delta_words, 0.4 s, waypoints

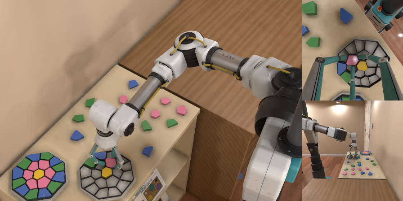R -133 1388 824, 1 100 1, -26 2 -96, 42, tips 0 -27 200, 23 14 199, -24 14 200. Base. Camera 1418, 1 78 62, 100 -1 0

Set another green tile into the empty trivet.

R right 4 up 12 away 18 cw 3 open 2t500499499i502501500m499501500 B500500500
